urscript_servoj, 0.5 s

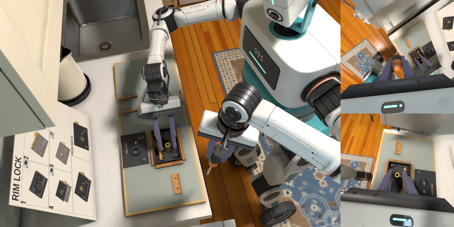R joints 73 29 -75 100 -97 66 -12, 475 31 964, 10 53 -84, 98 -19 0, 36. L joints 141 56 -111 114 -58 90 110, 383 222 1165, 12 -12 -99, 80 -57 17, 28. Torso joints 392. Base. Camera 565 574 1932, -12 -56 -82, -94 34 -9
servoj([1.2814, 0.5101, -1.3173, 1.7509, -1.6911, 1.1559, -0.2010]) # right
rq_move(182) # right
servoj([2.4566, 0.9803, -1.9287, 1.9969, -1.0111, 1.5700, 1.9239]) # left
rq_move(198) # left
set_torso([0.392])
set_base([0.000, 0.000, 0.0000])

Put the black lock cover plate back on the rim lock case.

servoj([1.2931, 0.5069, -1.3110, 1.7491, -1.6811, 1.1664, -0.1978]) # right
rq_move(255) # left
set_base([0.000, 0.000, 0.0001])
